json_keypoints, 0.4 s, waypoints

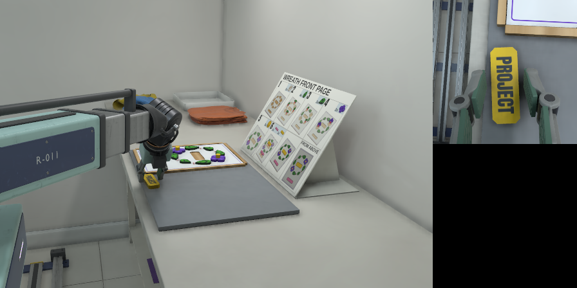R 427 569 36, -5 56 -83, 100 8 0, 41. Base. Camera 253 -558 476, 29 91 -30, 95 -30 2
{"arm": {"points": [432.9, 501.5, 135.6, 397.2, 566.2, 36.3, 457.5, 571.3, 36.4]}, "base": [0.0, 0.0, 0.000]}

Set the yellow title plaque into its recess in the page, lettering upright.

{"arm": {"points": [433.3, 502.7, 134.6, 404.1, 567.8, 35.4, 450.4, 572.1, 35.5]}}
